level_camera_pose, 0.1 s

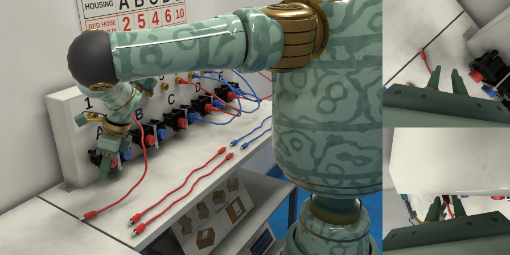R -224 345 991, -57 72 -40, 45 67 59, 27. L -254 463 824, -35 94 3, 5 -1 100, 27. Base. Camera 554, -3 40 92, 100 6 0
R444586498443572460545567559027 L437616456465594503505499600027 B500500500

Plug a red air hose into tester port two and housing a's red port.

L435618451460592496489499599027
